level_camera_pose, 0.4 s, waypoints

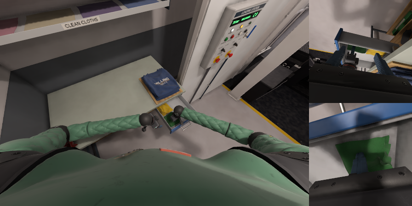R 199 958 391, 0 100 1, -85 0 -53, 0. L 29 809 315, 43 86 26, -53 0 85, 80. Base. Head 0 58. Camera 1665, 0 85 52, 100 0 0
R550740348500600501415500447000 L507702329543586526447500585080 B500500500 E500500

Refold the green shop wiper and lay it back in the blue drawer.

R582740369499600502415500447003 E500499
